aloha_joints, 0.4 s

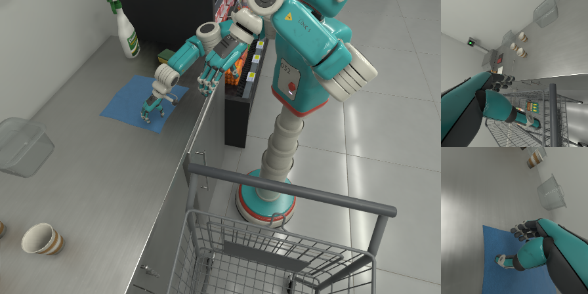R joints 78 34 -85 57 -118 47 -147, 497 -186 40, 0 0 -100, 100 0 0, 39, tips 10 6 83, 14 56 83, 3 56 83, -8 56 80, -19 57 72. L joints 127 29 -79 72 84 -98 42, 401 108 364, 0 0 -100, -100 0 0, 63, tips 10 8 81, 14 -69 82, 3 -70 83, -8 -70 80, -19 -69 68. Torso joints 427. Camera 592 441 675, -29 -51 -81, -86 51 -1
[2.210, 0.503, -1.374, 1.253, 1.464, -1.711, 0.739, 1.00, 0.010, 0.008, 0.081, 0.014, -0.069, 0.082, 0.003, -0.070, 0.083, -0.008, -0.070, 0.080, -0.019, -0.069, 0.068, 1.364, 0.593, -1.491, 1.000, -2.054, 0.820, -2.573, 0.62, 0.010, 0.006, 0.083, 0.014, 0.056, 0.083, 0.003, 0.056, 0.083, -0.008, 0.056, 0.080, -0.019, 0.057, 0.072, 0.427]

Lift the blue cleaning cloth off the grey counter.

[2.210, 0.503, -1.374, 1.254, 1.464, -1.711, 0.739, 1.00, 0.010, 0.008, 0.081, 0.014, -0.069, 0.082, 0.003, -0.070, 0.083, -0.008, -0.070, 0.080, -0.019, -0.069, 0.068, 1.299, 0.533, -1.497, 0.878, -2.049, 0.728, -2.614, 0.63, 0.010, 0.006, 0.083, 0.014, 0.056, 0.083, 0.003, 0.056, 0.083, -0.008, 0.056, 0.080, -0.019, 0.057, 0.072, 0.427]
